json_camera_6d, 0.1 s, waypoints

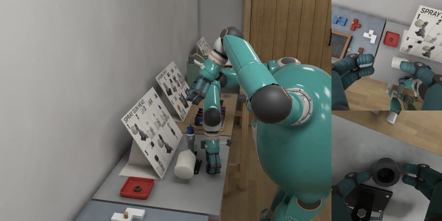R 194 245 1319, 4 93 37, 13 36 -92, 53, tips 0 -36 133, 12 34 134, -12 34 134. L 79 -37 1034, -52 78 34, 3 -38 92, 42, tips 0 31 129, 12 -29 130, -12 -29 130. Base. Camera 739, -5 -93 -37
{"right": {"position": [0.194, 0.245, 1.319], "rotation": [0.991, -0.089, 0.104, 0.130, 0.361, -0.924], "gripper": 0.053, "thumb": [0.000, -0.036, 0.133], "index": [0.012, 0.034, 0.134], "middle": [-0.012, 0.034, 0.134]}, "left": {"position": [0.079, -0.037, 1.034], "rotation": [-0.850, -0.497, -0.173, 0.034, -0.380, 0.924], "gripper": 0.042, "thumb": [0.000, 0.031, 0.129], "index": [0.012, -0.029, 0.130], "middle": [-0.012, -0.029, 0.130]}, "base": [0.000, 0.000, 0.000]}

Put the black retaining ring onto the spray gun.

{"right": {"position": [0.194, 0.251, 1.322], "rotation": [0.991, -0.086, 0.102, 0.126, 0.360, -0.924], "gripper": 0.053, "thumb": [0.000, -0.036, 0.133], "index": [0.012, 0.034, 0.134], "middle": [-0.012, 0.035, 0.134]}, "left": {"position": [0.079, -0.037, 1.034], "rotation": [-0.850, -0.497, -0.173, 0.034, -0.380, 0.924], "gripper": 0.042, "thumb": [0.000, 0.031, 0.130], "index": [0.012, -0.028, 0.130], "middle": [-0.012, -0.028, 0.130]}, "base": [0.000, 0.000, 0.000]}
